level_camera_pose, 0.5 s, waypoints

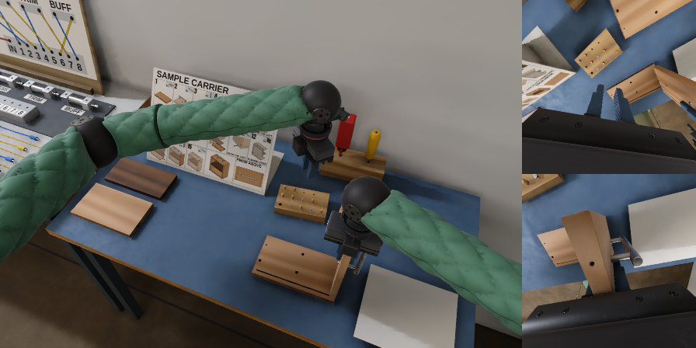R 190 758 403, 0 100 0, 93 0 -36, 16. L 118 699 608, 0 100 0, 39 0 -92, 20. Base. Camera 931, 0 76 65, 100 0 0
R547689351500600500593500464016 L530675402500600500539500408020 B500500500

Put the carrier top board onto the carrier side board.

R547692350500600500593500464000 L530675402499600500539500408020
